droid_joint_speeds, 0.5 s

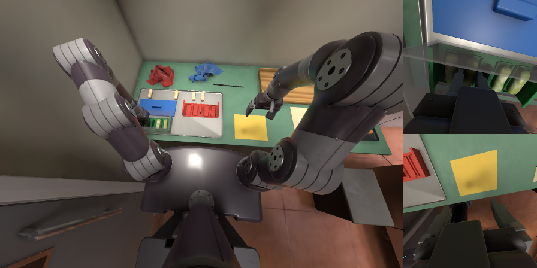R joints 10 -3 28 118 0 37 -10, 338 -238 218, 0 0 -100, 0 -100 0, 94. L joints 35 40 22 112 2 7 -33, 329 374 30, 0 0 -100, 6 -100 0, 29. Torso joints 777. Base. Camera -2 6 777, 36 3 -93, 8 -100 0

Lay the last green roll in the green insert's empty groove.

[0.00, 0.00, 0.00, 0.00, 0.00, 0.00, 0.00, 0.00, 0.00, -0.01, 0.00, 0.01, 0.00, 0.00, 0.01, 0.69, 0.000, 0.000, 0.000, 0.000]
